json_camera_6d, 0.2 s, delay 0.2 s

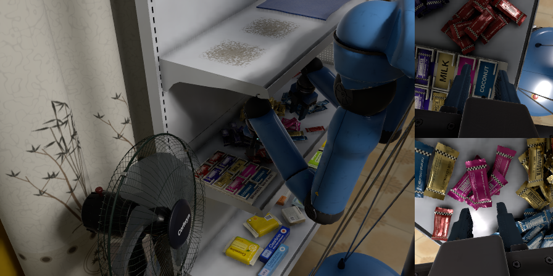R 342 -94 1683, -6 66 75, -60 -63 50, 36. L 178 40 1424, 17 54 82, 83 36 -42, 36. Base. Camera 1669, -5 -82 -57
{"right": {"position": [0.342, -0.094, 1.683], "rotation": [-0.802, 0.419, -0.427, -0.595, -0.627, 0.502], "gripper": 0.036}, "left": {"position": [0.178, 0.040, 1.424], "rotation": [0.525, -0.758, 0.388, 0.833, 0.364, -0.416], "gripper": 0.036}, "base": [0.000, 0.000, 0.000]}

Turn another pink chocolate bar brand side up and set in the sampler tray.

{"right": {"position": [0.341, -0.079, 1.701], "rotation": [-0.806, 0.414, -0.423, -0.588, -0.641, 0.493], "gripper": 0.036}, "left": {"position": [0.178, 0.040, 1.424], "rotation": [0.525, -0.758, 0.388, 0.833, 0.364, -0.416], "gripper": 0.036}, "base": [0.000, 0.000, 0.000]}
